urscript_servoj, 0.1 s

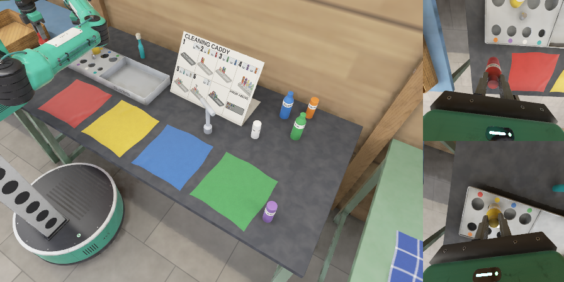R joints 81 -9 -89 56 -104 81 -142, 655 178 154, 11 6 -99, 48 -88 0, 23. L joints 76 57 -73 129 87 -99 64, 443 241 237, -1 0 -100, -10 -99 0, 25. Torso joints 686. Base. Camera -149 -1100 1008, 51 33 -79, 54 -84 0
servoj([1.4127, -0.1628, -1.5498, 0.9843, -1.8105, 1.4180, -2.4840]) # right
rq_move(202) # right
servoj([1.3185, 1.0002, -1.2721, 2.2470, 1.5244, -1.7227, 1.1185]) # left
rq_move(197) # left
set_torso([0.686])
set_base([0.000, 0.000, 0.0000])

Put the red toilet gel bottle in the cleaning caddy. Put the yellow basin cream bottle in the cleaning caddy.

servoj([1.4113, -0.1630, -1.5512, 0.9855, -1.8115, 1.4170, -2.4824]) # right
rq_move(254) # right
servoj([1.3192, 1.0002, -1.2716, 2.2473, 1.5255, -1.7233, 1.1189]) # left
rq_move(254) # left
